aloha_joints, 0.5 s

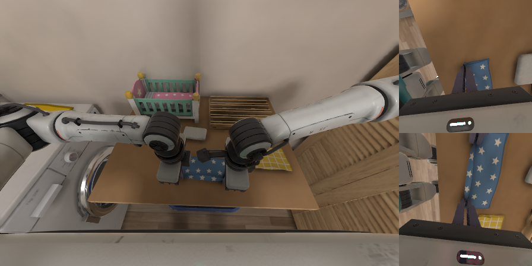R joints 94 30 -108 131 -101 76 18, 302 -93 6, 5 0 -100, 99 -10 5, 8. L joints 74 28 -88 125 73 -93 1, 318 69 6, 5 0 -100, 99 -10 5, 4. Torso joints 392. Base. Head 0 52. Camera 144 0 466, 62 0 -79, 0 -100 0
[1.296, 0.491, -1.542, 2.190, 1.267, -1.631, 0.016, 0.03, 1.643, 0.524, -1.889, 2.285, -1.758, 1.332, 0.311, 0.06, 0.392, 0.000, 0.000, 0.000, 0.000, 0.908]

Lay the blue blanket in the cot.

[1.294, 0.495, -1.544, 2.172, 1.261, -1.623, -0.002, 0.04, 1.638, 0.527, -1.893, 2.269, -1.763, 1.328, 0.295, 0.04, 0.391, 0.000, 0.000, 0.000, 0.000, 0.908]
